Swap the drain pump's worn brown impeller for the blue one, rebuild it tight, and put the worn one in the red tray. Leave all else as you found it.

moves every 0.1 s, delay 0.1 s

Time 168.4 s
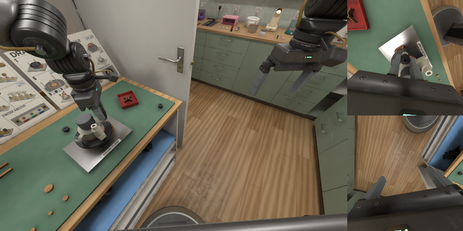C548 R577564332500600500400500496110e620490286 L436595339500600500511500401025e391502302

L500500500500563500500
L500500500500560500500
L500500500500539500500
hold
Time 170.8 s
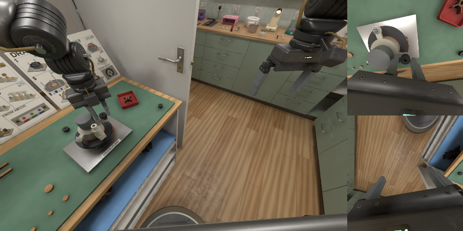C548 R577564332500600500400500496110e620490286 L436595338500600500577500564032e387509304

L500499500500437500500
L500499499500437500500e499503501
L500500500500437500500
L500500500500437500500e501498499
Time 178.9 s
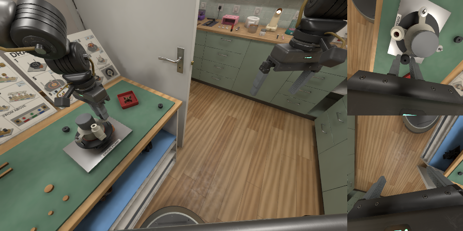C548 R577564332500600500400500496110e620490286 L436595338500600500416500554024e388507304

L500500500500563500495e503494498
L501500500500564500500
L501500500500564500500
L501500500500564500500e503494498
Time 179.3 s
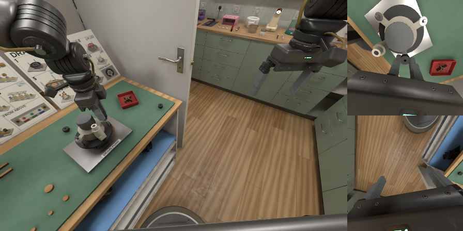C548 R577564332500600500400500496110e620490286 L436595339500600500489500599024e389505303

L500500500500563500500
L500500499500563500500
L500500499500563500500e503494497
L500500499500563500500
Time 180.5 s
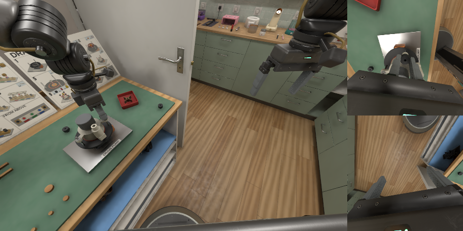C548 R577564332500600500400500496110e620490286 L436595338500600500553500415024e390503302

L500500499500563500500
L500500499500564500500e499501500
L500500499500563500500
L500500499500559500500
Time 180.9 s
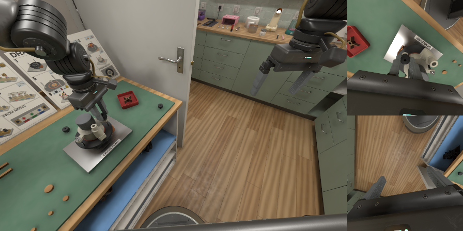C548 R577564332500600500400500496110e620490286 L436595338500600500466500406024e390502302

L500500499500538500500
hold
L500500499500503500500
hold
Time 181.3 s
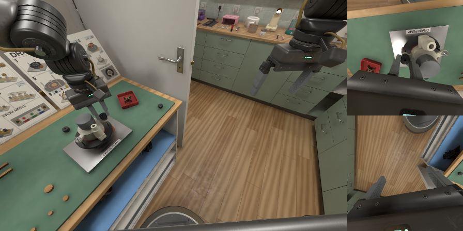C548 R577564332500600500400500496110e620490286 L436595338500600500421500439024e391502302

hold
L500500499499498500510
L500500499499492500508
L500499499500472500500
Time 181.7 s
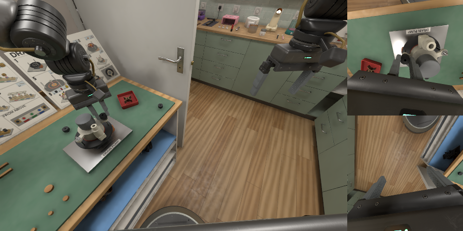C548 R577564332500600500400500496110e620490286 L436595338500600500421500439024e391502302

L500499500500451500500
L500500500500440500500
L500500500500437500500e498505502
L500500500500437500500
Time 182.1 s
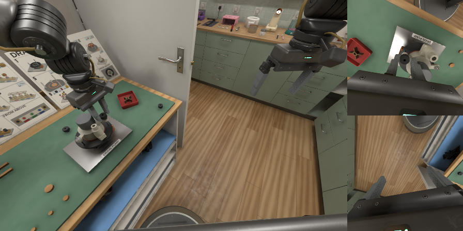C548 R577564332500600500400500496110e620490286 L436595338500600500468500405032e389504303

L500499500500437500500
L500500500500437500500e498504502
L500500500500437500500
L500500500500438500500
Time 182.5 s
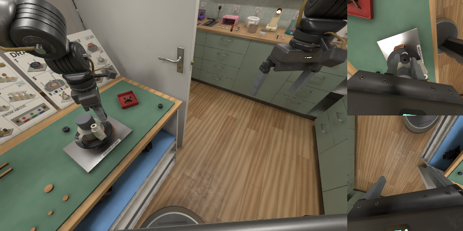C548 R577564332500600500400500496110e620490286 L436595338500600500554500416032e388506303

L500500500500437500500
L500500500500437500500e499503501
L500500500500441500500
L500499500500462500500
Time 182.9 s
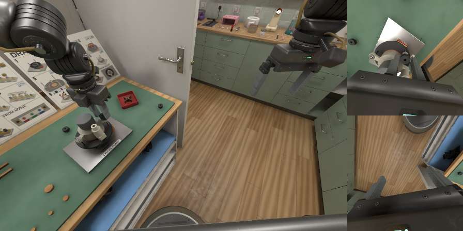C548 R577564332500600500400500496110e620490286 L436595338500600500599500489032e387509304

hold
hold
hold
L500500500500502501488
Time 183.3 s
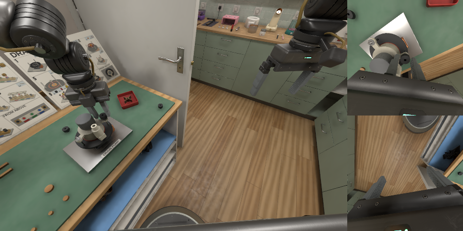C548 R577564332500600500400500496110e620490286 L436594338501600500597500523032e387509304

L500500500500507501500
L500500500500528500500
L500500500500549500500
L500500499500560500500e502494497
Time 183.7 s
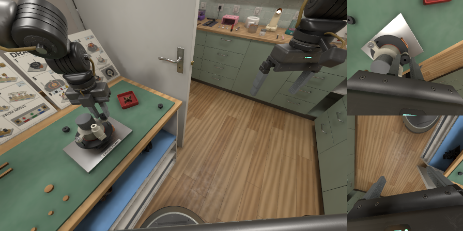C548 R577564332500600500400500496110e620490286 L436595339500600500600500506025e387509305

L500500499500563500500
L500500499500563500494
L500500499500563500500e502494498
L500500499500563500500
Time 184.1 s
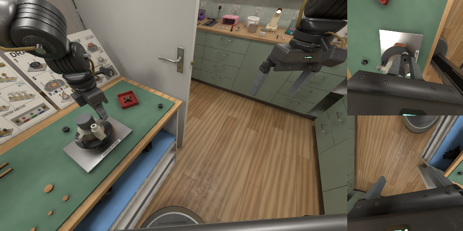C548 R577564332500600500400500496110e620490286 L436594338500600500569500428025e388507304

L500500499500563500500
L500500499500562500500e504494498
L500500499500562500500
L500500499500563500500
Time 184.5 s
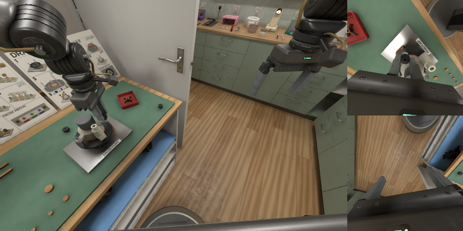C548 R577564332500600500400500496110e620490286 L436595338500600500488500401025e389505303

L500500499500559500500
L500500499500539500500
L500500499500516500500
hold
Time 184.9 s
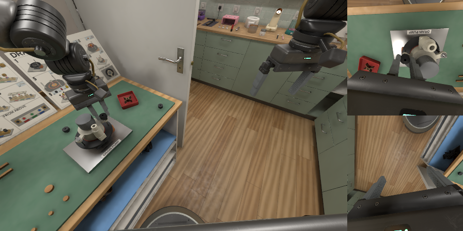C548 R577564332500600500400500496110e620490286 L436595338500600500422500437025e390503302

hold
L500500499500500500510
L500500499500500500506
hold
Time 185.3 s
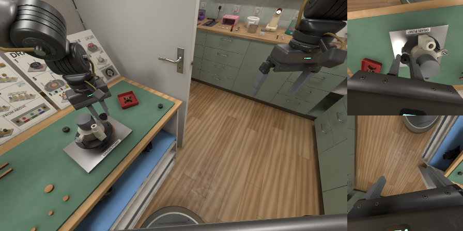C548 R577564332500600500400500496110e620490286 L436595338500600500421500439027e390503302

L500500500
L500497501
L500485501e504489493
L499471500500497500500
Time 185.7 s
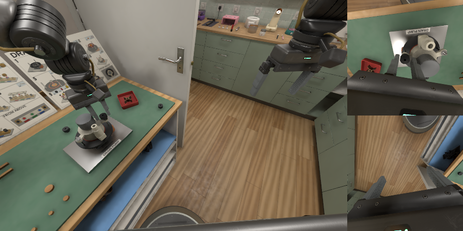C548 R577564332500600500400500496110e620490286 L436594338500600500421500439031e390503302

L496459500500481500500
L489457500500463500500
L475468501500450500500
L462483503500445500507
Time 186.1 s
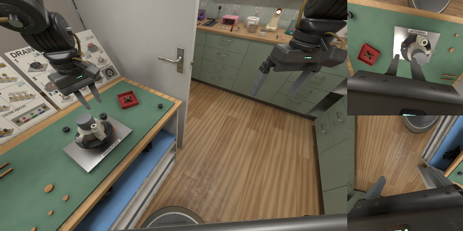C548 R577564332500600500400500496110e620490286 L433578339500600501446501416031e390496296

L454499503499443500500e478508487
L453510504499442500500e480508488
L454517503500442501500e480510489
L457521503500443501500e479515492
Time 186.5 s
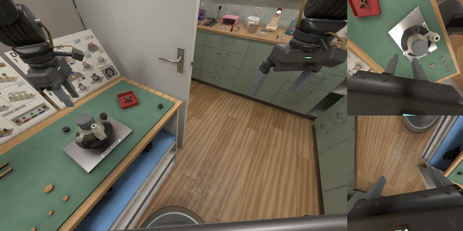C548 R577564332500600500400500496110e620490286 L415578340501600500524500403038e381498290

L459524503500442500500e477521495
L460527503500442500500e478524497
L460530503500442501500e479526497
L463532502500443501500e481527498
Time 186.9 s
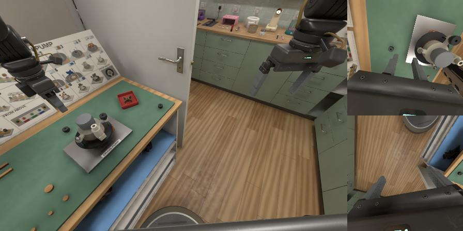C548 R577564332500600500400500496110e620490286 L398589342501600500588499452038e372506288

L466533502500443501500e482527498
L470536502500444501500e484527499
L478541502501452501500e486531502
L486543501501462500500
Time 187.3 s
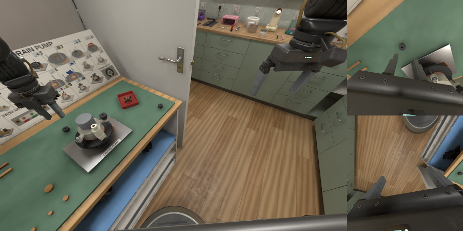C548 R577564332500600500400500496110e620490286 L385603343500600499596500529038e365517287

L494536500501479500500
L498526500500492500500
L501513500
L501505500
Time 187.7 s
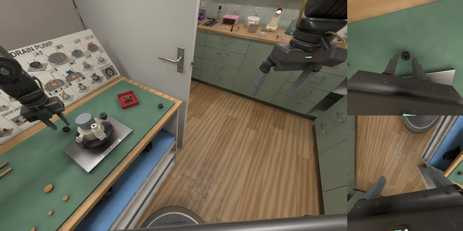C548 R577564332500600500400500496110e620490286 L382616343500600500584500554038e362527289

hold
hold
hold
L501505500
L502511501
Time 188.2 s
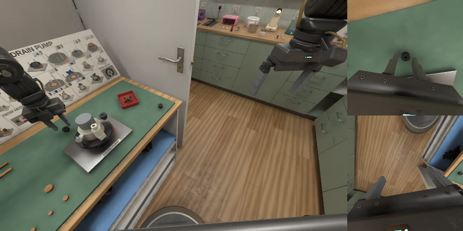C548 R577564332500600500400500496110e620490286 L382617343500600500585500553038e362528289

L501512501
L500508500
L500504499
hold
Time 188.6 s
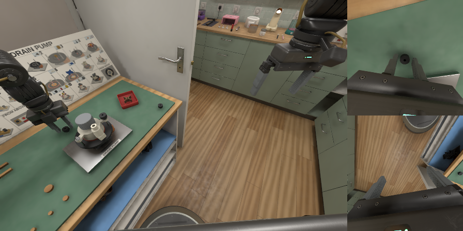C548 R577564332500600500400500496110e620489286 L383621343500600500585500553038e362530290

L500500500
hold
hold
L500500500500500500481
hold
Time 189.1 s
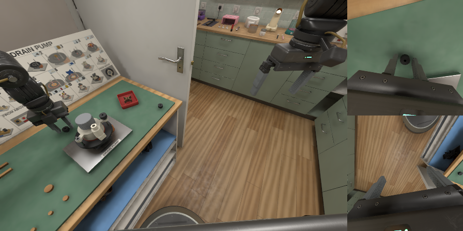C548 R577564332500600500400500496110e620490286 L383621343500600500585500553038e361530290

hold
hold
hold
hold
L502493499500495500500
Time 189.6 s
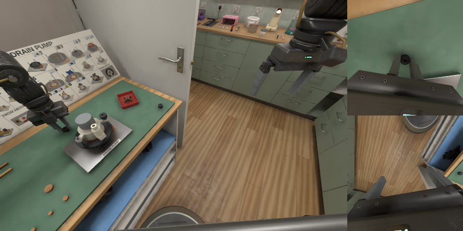C548 R577564332500600500400500496110e620490286 L383621343500600500585500553025e361530290

L504481497500487500500
L511469493500473500500
L520463486500459500500e500483491
L527461481500449500500e503475490
